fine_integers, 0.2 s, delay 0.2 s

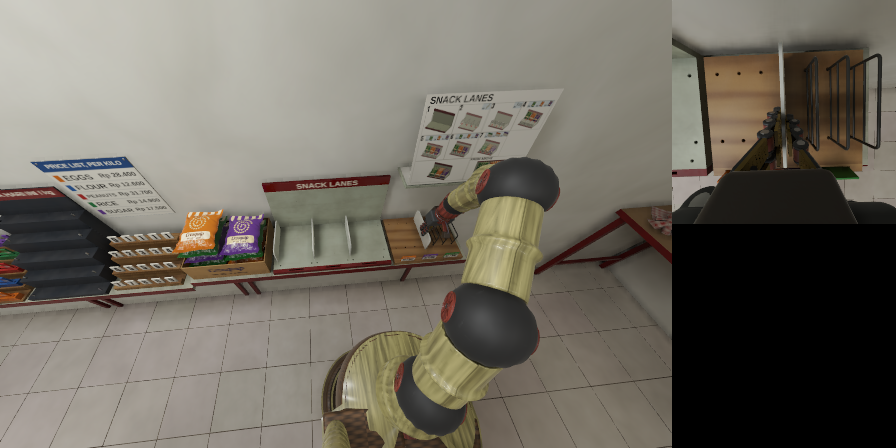R 612 -291 939, 26 0 -97, -1 -100 0, 4. Base. Head -6 53. Camera 53 180 1790, 60 -6 -80, -10 -100 0
61159,-29084,93936,-31119,88,-4150,433,0,0,0,-994,9209

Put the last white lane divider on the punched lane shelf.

61191,-25098,98211,-31127,85,-4172,1,0,0,-1,-990,9207
